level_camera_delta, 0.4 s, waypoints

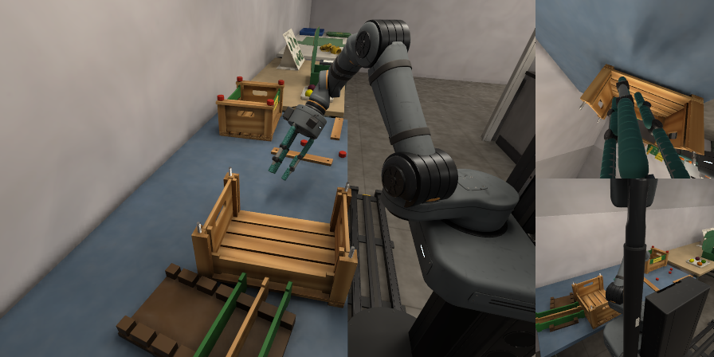R 44 456 708, -49 75 -43, 60 66 46, 40. Base. Camera 1361, 2 56 83, 100 -3 0

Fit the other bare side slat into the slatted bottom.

R495500473494504494500 B500500500
